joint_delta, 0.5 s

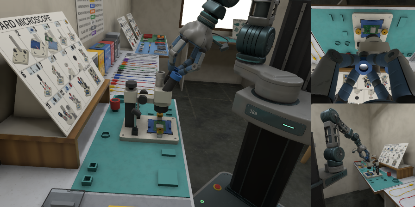R joints 117 -120 -7 129 25 38 -17, 326 -246 1016, 31 -32 -90, 95 8 30, 27, tips 0 -22 156, 23 0 156, 0 25 157, -23 0 157. Torso joints 590. Base. Camera 868 203 1215, -64 -63 -43, -72 69 7

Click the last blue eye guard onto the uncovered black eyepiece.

R499503503501498496501510t500495500i505500500m500506500r494500500 B500500500
